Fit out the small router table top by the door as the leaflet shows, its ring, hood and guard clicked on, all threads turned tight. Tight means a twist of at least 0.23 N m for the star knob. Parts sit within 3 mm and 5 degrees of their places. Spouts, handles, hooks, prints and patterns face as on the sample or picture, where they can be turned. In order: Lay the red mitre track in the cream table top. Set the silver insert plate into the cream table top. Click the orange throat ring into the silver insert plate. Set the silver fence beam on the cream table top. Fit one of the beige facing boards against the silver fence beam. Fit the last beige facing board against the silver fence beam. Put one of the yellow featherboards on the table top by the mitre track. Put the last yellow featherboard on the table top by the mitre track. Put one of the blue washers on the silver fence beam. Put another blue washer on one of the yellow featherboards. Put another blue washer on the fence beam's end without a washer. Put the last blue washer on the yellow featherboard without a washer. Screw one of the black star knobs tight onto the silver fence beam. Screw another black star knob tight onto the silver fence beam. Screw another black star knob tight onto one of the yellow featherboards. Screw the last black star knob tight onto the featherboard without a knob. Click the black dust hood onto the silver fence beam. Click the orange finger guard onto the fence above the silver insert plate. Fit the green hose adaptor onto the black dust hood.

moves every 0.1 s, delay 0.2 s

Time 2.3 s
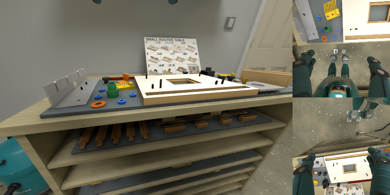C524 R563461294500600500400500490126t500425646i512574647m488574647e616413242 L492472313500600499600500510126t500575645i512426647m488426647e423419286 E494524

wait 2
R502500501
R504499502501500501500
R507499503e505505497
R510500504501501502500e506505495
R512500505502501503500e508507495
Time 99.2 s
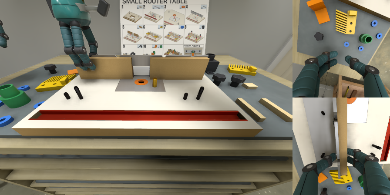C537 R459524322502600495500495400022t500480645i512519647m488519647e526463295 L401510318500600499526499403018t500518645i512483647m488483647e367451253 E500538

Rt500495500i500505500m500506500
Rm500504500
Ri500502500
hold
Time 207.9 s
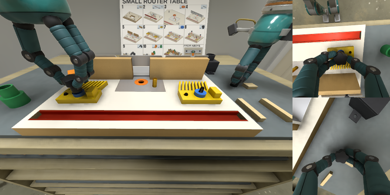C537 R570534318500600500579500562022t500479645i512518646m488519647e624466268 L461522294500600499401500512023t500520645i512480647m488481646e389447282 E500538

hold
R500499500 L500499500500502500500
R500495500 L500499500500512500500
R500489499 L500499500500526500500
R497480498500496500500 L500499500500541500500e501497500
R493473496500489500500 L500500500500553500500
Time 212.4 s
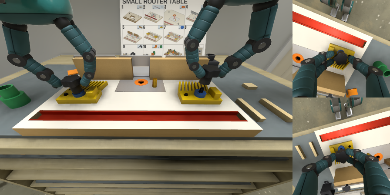C537 R529517294500600500402500520021t500480645i512518646m488519646e603466288 L461523294500600499405500470035t500526646i512475647m488475647e389449282 E500538

R500508499
R500507500
R500506501
R500504500
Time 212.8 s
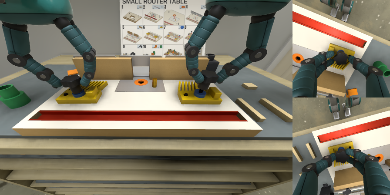C537 R529520294496600501402496520021t500480645i512518646m488519646e605469286 L461523294500600499405500470035t500526646i512475647m488475647e389449282 E500538

hold
hold
R500500500500512500500 L500498500500488500500e501497500
R500500500499527500500 L500496500500474500500
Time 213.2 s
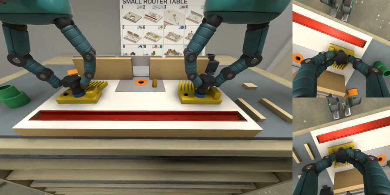C537 R529522294496600501402496520021t500480645i512518646m488519646e605469285 L461523294500600499405500470035t500526646i512475647m488474647e389449282 E500538

R500500499499542500500 L500495500500459500500
R499500499500553500500 L500495499500447500500e500494499
R499500499500559500500 L500497499500441500500e500494499
R499500500500560500500 L501499500500440500500
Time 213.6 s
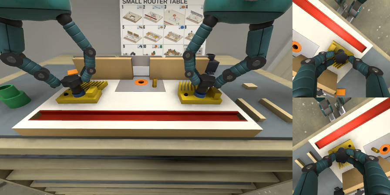C537 R529522294497600501416497554021t500480645i512518646m488519646e605470286 L461521294500600499421499438035t500526646i512475647m488474647e389448282 E500538

R499500500500560500500 L501500500500441500500
R499500500500560501500 L501500500500441500500e502498501
R500500500500560501500 L500500500500440500500
R500500500500560500500 L500500500501440500500
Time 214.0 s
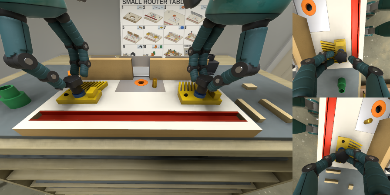C537 R529522294499600503488497599021t500480645i512518646m488519646e603472286 L461521294500600499497499400035t500526646i512475647m488474647e389447282 E500538

R499500500500560500500 L500500501501440500500e503498501
R500500500500559500500 L501500501500441500500
R500500500499559500500e499490503 L501500500500441500500
R500500500499560500500 L500500500500440500500
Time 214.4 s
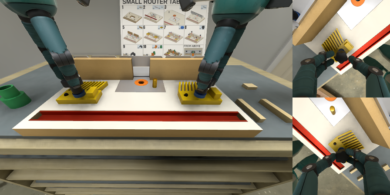C537 R529522294501600502570497571021t500480645i512518646m488519646e602474287 L461521294499600500576500435035t500526646i512475647m488474647e390446282 E500538

R500500500500560500500e500495501 L500500500500441500500e501497500
R500500500500560500500 L500500500500441500500
R501500500500560500500 L500499501501440500500
R501500500500560500500 L499500501500440500500e499498499
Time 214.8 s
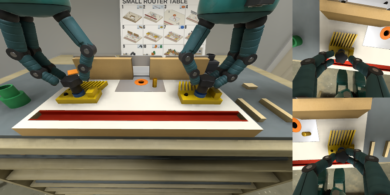C537 R529522294502600500600498490021t500480645i512518646m488519646e601472288 L461520294499600499598501518035t500526646i512475647m488474647e390446282 E500538

R501500500500560500500 L499500500500441500500
R501500500500560500500 L500500500500440500500
R501500500499560500500 L500500499500440500500e501498500
R501500499499560501500 L499500500500441500500
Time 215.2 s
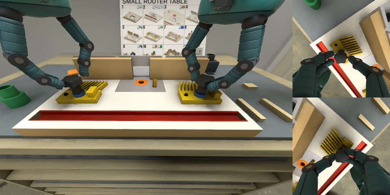C537 R529522294501600498555497416021t500480645i512518646m488519646e602473287 L461520295499600499548501588035t500526646i512475647m488474647e390445282 E500538

R501500499500560500500 L499500500500441501500
R500500499500559500500 L500500499500440501500e500496500
R500500499500560500500 L500502499501440500500
R500500499500558500500 L500504500501443500500
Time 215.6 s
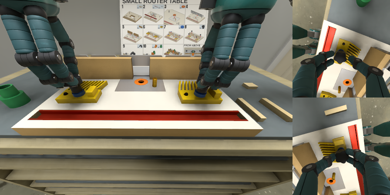C537 R529522294499600497469497405021t500480645i512518646m488519646e603475286 L461520295499600499462501592035t500526646i512475647m488474647e390444282 E500538

R500500499500549500500t500524490i500480492e502500499 L500505500500452500500
R500500499500537500500t500518493i500485494m500484494 L500504500500463500500t500495500i500505500m500505500
R500500500499522500500t500506498i500495498m500494498 L500503499500478500500i500506500m500506500
R500500500499510500500t500499500i500501500m500501500 L500502499500490500500t500494500
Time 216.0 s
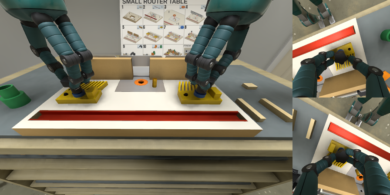C537 R529522294497600499409497459021t500480645i512518646m488519646e604476285 L461522295499600499406499535035t500526646i512475647m488474647e390445282 E500538

Rt500498500i500502500m500502500 Lt500499500i500506500m500501500
R500500500500501500500t500497500i500503500m500503500 L500500500500499500500t500490496i500507497m500508497
Rt500497500i500504500m500503500 Lt500480491i500514494m500516494
Rm500503500 Lt500475489i500517493m500519493
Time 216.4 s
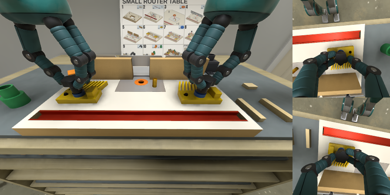C537 R529522294497600499402497478025t500478645i512520646m488521647e604476285 L461522294499600499401499514028t500523646i512479647m488478647e390445282 E500538

R500500500500498500500t500499500i500503500m500503500 L500500500500502500500t500481492i500514495m500514495
R500498500501488500500t500499500i500502500 L500500500500513500500t500482493
R500496500501475500500i500502500 L500499500500526500500i500514495m500514495e499496499
R500495500500459500500t500499500m500501500 L500499500500541500500t500481493
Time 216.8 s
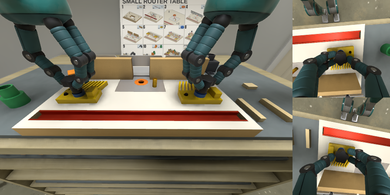C537 R529522294497600499403497478032t500475645i512523646m488524647e604476285 L461523294499600499401499515024t500521645i512480646m488480646e390445282 E500538

R500495501500447500500 L500500500500553500500
R500497501500442500500t500499500 L500500500500558500500t500480492i500515495m500515495
R499499500501441499500 L500500500500560500500m500516495e500499500
R499500500501440499500 L500500500500560500500t500479491i500516494
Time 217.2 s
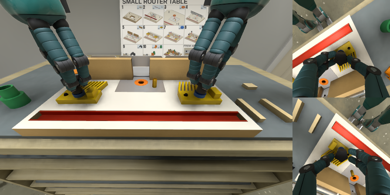C537 R529521294498600498430497429034t500474645i512525646m488525647e604474286 L461523294499600499425500566024t500521645i512480646m488479646e390446282 E500538

R499500500501440500500 L500499500500560501500t500478491i500517494m500517494
R499500500500441500500 L500500500500560501500t500477490i500518493m500518493e501500501
R499500499500441500500 L500500500499560500500t500475488i500520492m500520492
R499500499501440500500 L500500500499560500500
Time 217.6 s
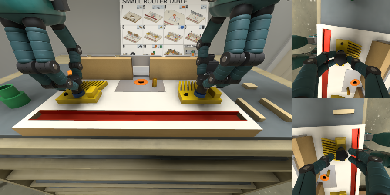C537 R529520294500600498511498401035t500474645i512525646m488525647e602473287 L461523295499600499504501600024t500521645i512480646m488479646e390446283 E500538

R499500499501441500500 L499500500500559500500e500500500
R500499500500441500500 L499499500500559500500t500475489
R500500500500440500500e502494500 L499499500500560500500
R500500500500441500500 L499500500500560500500
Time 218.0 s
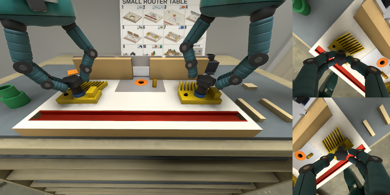C537 R529520294501600500584499446035t500474645i512525646m488525647e602473288 L461523294499600499580501560024t500521645i512480646m488480646e391446283 E500538

R500500499500441500500 L499500500500560500500e498499499
R500500499500440500500 L499499501500560500500
R500500500500440500500 L499499501500560500500
R500500500500441500500 L499499501500560500500e499499499
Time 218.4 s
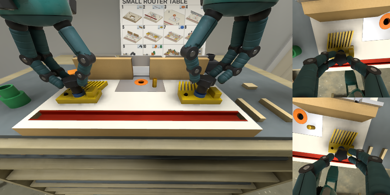C537 R529520294501600501595499531035t500474645i512525646m488525647e602470288 L461523294499600499597501475024t500521645i512480646m488480646e390447283 E500538

R500500500500441500500 L499499501500560500500
R501500500500441500500 L499499501500559500500
R501500500500441500500 L499499501500560500500e499499499
R501500500500441500500 L499499501500560500500
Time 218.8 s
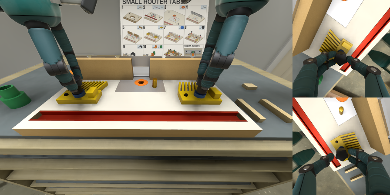C537 R529520294500600501536499593035t500474645i512525646m488525647e603470287 L461523294499600499541500409024t500521645i512480646m488480646e390447283 E500538

R500500500500440499500 L500499501499560500500
R500502500500440499500 L500500501499560500500e499499500
R500504501500442499500 L500500501500558500500
R501505501500452499500 L500499501500548500500
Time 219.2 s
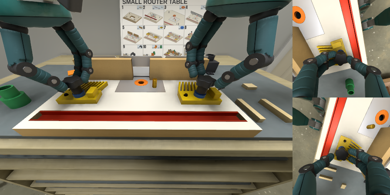C537 R529520294499600501450499587035t500474645i512525646m488525647e604469287 L461523294499600499455499411024t500521645i512480646m488480646e390448282 E500538

R500505500500464500500t500503500i500496500m500495500 L500499501500537500500t500481492i500515494m500515495
R500503500500478500500t500504500 L500499501500523500500t500493498i500505499m500505499
R500501500500490500500i500495500m500495500 L500499500500511500500t500501500i500499500m500499500
R500500500500497500500t500499500i500500501m500499500 Lt500502500i500498500m500498500
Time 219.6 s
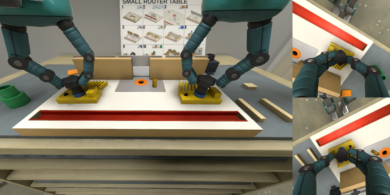C537 R529522294499600500406499533034t500474645i512525646m488525647e604469287 L461523294499600499407499463024t500521645i512480646m488480646e390448282 E500538

Rt500509498i500493498m500492498 L500500500t500503500i500497500m500497500
Rt500519493i500485495m500485495
Rt500526489i500479492m500480492
R500500500500502500500m500480492 L500500500500498500500i500498500
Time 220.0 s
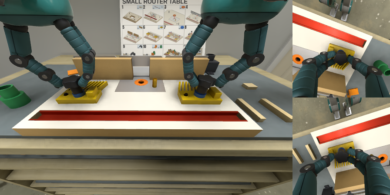C537 R529522294499600500403499524030t500476645i512523647m488522647e604470287 L461523294499600500404499472029t500524645i512478647m488477647e389448282 E500538

R500500500500512500500t500525489i500480493m500479492 L500498500500488500500m500499500
R500500500500525500500 L500496500500474500500t500501500i500498500e502496500
R500500500500541500500e500498500 L501495499500459500500m500499500e501493500
R500500500500553500500 L501495499500447500500e502494500
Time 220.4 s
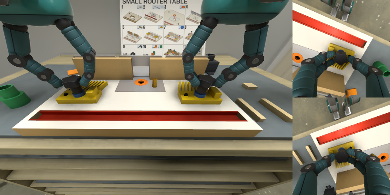C537 R529522294499600500405499531026t500478645i512521646m488520646e604470287 L461523294499600499406499465032t500525645i512476647m488476647e389448282 E500538

R500500500499558500500 L500497499500442500500e502497500
R500500500499559500500 L500499500500440500500
R500500500500560500500 L501500501500440500500
R500500500500560500500 L501500500500440500500e503498501
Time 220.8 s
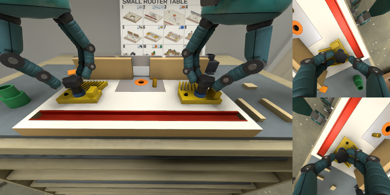C537 R529522294499600500449500586026t500478645i512521646m488520646e604470287 L461521294499600499453499412034t500526645i512475647m488475647e390445282 E500538

R500500500500560500500 L501500500501440500500
R500500500500560501500 L501500500501440500500
R500500500500559501500 L501500500500441500500e502499501
R501500500499559500500 L501500501500441500500
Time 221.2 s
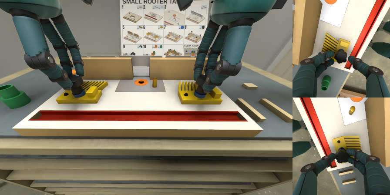C537 R529522294500600500535500594026t500478645i512521646m488520646e603472287 L461521294499600499540500408034t500526645i512475647m488475647e390445282 E500538

R501500500499560500500 L500500501500440500500
R500500500500560500500 L500500500500440500500e502497500
R500500500500560500500 L500500500500440501500
R501500500500559501500 L500500501500440501500
